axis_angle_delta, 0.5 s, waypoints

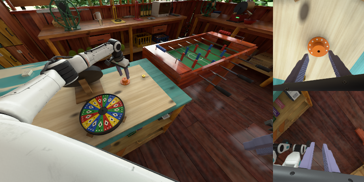R 330 -351 183, 0 0 -100, -9 -100 0, 25. L 662 297 84, 19 -6 -98, 27 96 0, 62. Base. Head 18 49. Camera 144 24 556, 63 21 -75, 31 -95 0

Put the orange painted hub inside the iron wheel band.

right position: 0.0 0.0 0.0
left position: 0.1 0.2 -4.4; rotation: 0.76 0.27 -0.59 0.5
base: 0.0 0.0 0.0
